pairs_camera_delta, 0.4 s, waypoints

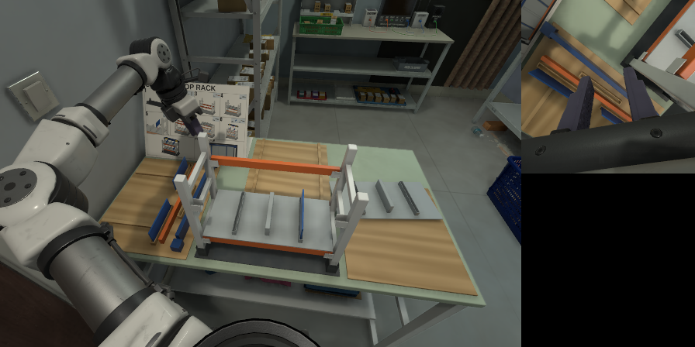R -177 -112 687, 25 63 74, 68 42 -60, 34. Base. Head -2 45. Camera 1468, 0 -71 -70

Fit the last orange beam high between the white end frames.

position x=-65 y=+73 z=+54 rotation rx=-6.1 ry=-23.2 rz=-11.1 | base forward=+0 left=+0 turn_left=+0.0 | head pan=+0.0 tilt=+0.1
